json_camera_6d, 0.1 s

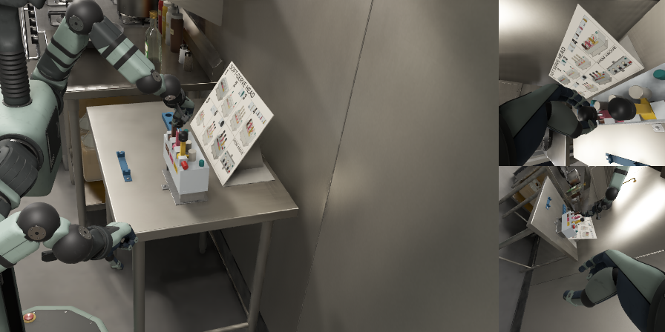R -265 188 1174, 23 68 70, 24 -73 64, 28, tips 13 11 104, 13 67 106, 5 37 62, -8 34 55. L -215 -137 1700, -33 65 69, -59 43 -69, 22, tips 12 -21 104, 20 -54 105, 5 -55 105, -8 -36 46. Base. Camera 1954, 10 -82 -56
{"right": {"position": [-0.265, 0.188, 1.174], "rotation": [-0.944, -0.023, 0.329, 0.240, -0.733, 0.637], "gripper": 0.028, "thumb": [0.013, 0.011, 0.104], "index": [0.013, 0.067, 0.106], "middle": [0.005, 0.037, 0.062], "ring": [-0.008, 0.034, 0.055]}, "left": {"position": [-0.215, -0.137, 1.700], "rotation": [0.739, 0.631, -0.237, -0.586, 0.427, -0.689], "gripper": 0.022, "thumb": [0.012, -0.021, 0.104], "index": [0.020, -0.054, 0.105], "middle": [0.005, -0.055, 0.105], "ring": [-0.008, -0.036, 0.046]}, "base": [0.000, 0.000, 0.000]}

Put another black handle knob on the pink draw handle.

{"right": {"position": [-0.265, 0.188, 1.174], "rotation": [-0.944, -0.023, 0.329, 0.240, -0.733, 0.637], "gripper": 0.029, "thumb": [0.012, 0.011, 0.104], "index": [0.013, 0.067, 0.105], "middle": [0.005, 0.037, 0.061], "ring": [-0.008, 0.034, 0.055]}, "left": {"position": [-0.215, -0.135, 1.701], "rotation": [0.741, 0.628, -0.238, -0.586, 0.431, -0.686], "gripper": 0.007, "thumb": [0.014, -0.038, 0.099], "index": [0.019, -0.047, 0.103], "middle": [0.005, -0.047, 0.102], "ring": [-0.008, -0.036, 0.047]}, "base": [0.000, 0.000, 0.000]}
